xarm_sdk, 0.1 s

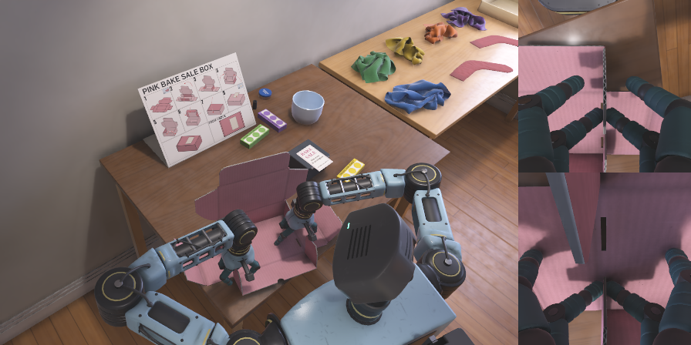R 453 -112 16, 15 0 -99, 2 100 1, 112, tips 19 -69 130, 19 68 130, -19 7 127, -19 -7 127. L 358 128 72, 0 0 -100, 3 100 0, 40, tips 18 29 131, 19 -28 131, -19 -7 128, -19 7 128. Base. Camera -148 364 1093, 60 -32 -73, -41 -91 7
right.set_servo_cartesian([453.5, -111.6, 16.0, 179.7, 8.7, 178.7])
right.set_gripper_position(850)
right.move_thumb(18.9, -68.6, 129.5)
right.move_index(18.6, 67.8, 130.3)
right.move_middle(-18.6, 6.6, 127.1)
right.move_ring(-18.6, -7.4, 127.2)
left.set_servo_cartesian([357.5, 127.9, 72.1, -180.0, 0.0, 178.5])
left.set_gripper_position(307)
left.move_thumb(18.3, 28.6, 131.5)
left.move_index(18.6, -27.9, 131.3)
left.move_middle(-18.6, -6.9, 127.9)
left.move_ring(-18.6, 7.0, 128.1)
base.move(0.0, 0.0, 0.0)

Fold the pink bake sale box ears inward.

right.set_servo_cartesian([452.2, -113.7, 2.9, 180.0, 8.7, 178.4])
right.set_gripper_position(796)
right.move_thumb(20.8, -66.3, 130.0)
right.move_index(18.6, 58.3, 133.9)
right.move_middle(-18.6, -4.1, 121.6)
right.move_ring(-18.6, 3.5, 121.8)
left.set_servo_cartesian([385.5, 127.3, 65.6, -180.1, 0.1, 178.5])
left.move_thumb(18.3, 28.7, 131.5)
left.move_index(18.6, -28.0, 131.2)
left.move_middle(-18.6, 3.5, 122.6)
left.move_ring(-18.6, -4.8, 122.3)
base.move(0.0, -0.1, 0.0)
